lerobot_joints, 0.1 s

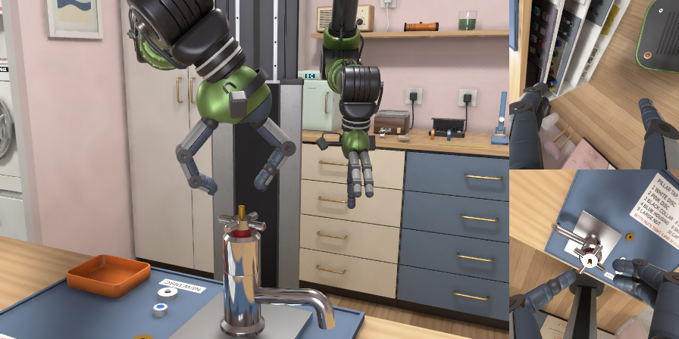R joints -14 40 60 41 -97 97, 665 -4 209, 1 0 -100, 22 -97 0, 48, tips 0 -33 132, 12 31 131, -12 32 132. L joints 0 -39 128 0 -104 0, 253 221 84, 44 0 -90, -90 0 -44, 126, tips 0 75 145, 12 -74 147, -12 -74 147. Torso joints 779. Base. Camera 1268 41 375, -97 -3 -22, -3 100 0
{"right_j1.pos": -13.8, "right_j2.pos": 40.4, "right_j3.pos": 59.8, "right_j4.pos": 40.5, "right_j5.pos": -96.8, "right_j6.pos": 97.0, "right_grip.pos": 38, "right_thumb_x.pos": 0.0, "right_thumb_y.pos": -32.9, "right_thumb_z.pos": 131.6, "right_index_x.pos": 11.5, "right_index_y.pos": 31.3, "right_index_z.pos": 131.4, "right_middle_x.pos": -11.5, "right_middle_y.pos": 32.2, "right_middle_z.pos": 132.2, "left_j1.pos": -0.1, "left_j2.pos": -38.7, "left_j3.pos": 128.5, "left_j4.pos": 0.1, "left_j5.pos": -103.6, "left_j6.pos": 0.1, "left_grip.pos": 100, "left_thumb_x.pos": 0.0, "left_thumb_y.pos": 75.2, "left_thumb_z.pos": 145.4, "left_index_x.pos": 11.5, "left_index_y.pos": -74.1, "left_index_z.pos": 146.5, "left_middle_x.pos": -11.5, "left_middle_y.pos": -74.1, "left_middle_z.pos": 146.5, "t1.pos": 779.4, "forward.pos": 0.0, "left.pos": 0.0, "turn_left.pos": 0.0}

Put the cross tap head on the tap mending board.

{"right_j1.pos": -14.1, "right_j2.pos": 41.2, "right_j3.pos": 58.3, "right_j4.pos": 40.6, "right_j5.pos": -97.7, "right_j6.pos": 94.9, "right_grip.pos": 32, "right_thumb_x.pos": 0.0, "right_thumb_y.pos": -28.2, "right_thumb_z.pos": 129.5, "right_index_x.pos": 11.5, "right_index_y.pos": 27.8, "right_index_z.pos": 130.4, "right_middle_x.pos": -11.5, "right_middle_y.pos": 28.5, "right_middle_z.pos": 131.1, "left_j1.pos": -0.4, "left_j2.pos": -38.7, "left_j3.pos": 128.6, "left_j4.pos": 0.2, "left_j5.pos": -103.7, "left_j6.pos": 0.4, "left_grip.pos": 100, "left_thumb_x.pos": 0.0, "left_thumb_y.pos": 75.2, "left_thumb_z.pos": 145.4, "left_index_x.pos": 11.5, "left_index_y.pos": -74.1, "left_index_z.pos": 146.5, "left_middle_x.pos": -11.5, "left_middle_y.pos": -74.1, "left_middle_z.pos": 146.5, "t1.pos": 779.3, "forward.pos": 0.0, "left.pos": 0.0, "turn_left.pos": 0.0}
